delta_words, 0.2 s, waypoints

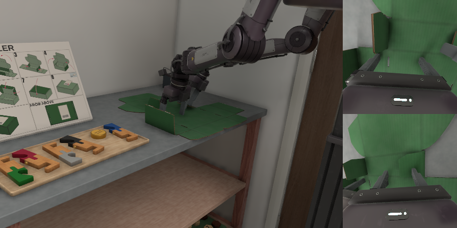R 89 383 1309, -41 91 -6, 64 33 70, 65. L 33 405 1188, -13 98 12, 68 0 73, 110. Base. Camera 422, 2 32 95, 100 -8 0

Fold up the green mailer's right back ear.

R right 14 up 23 away 12 tipaway 4 tipright 4 open 5 L left 1 down 10 near 2 tipaway 0 open 1 B500500500
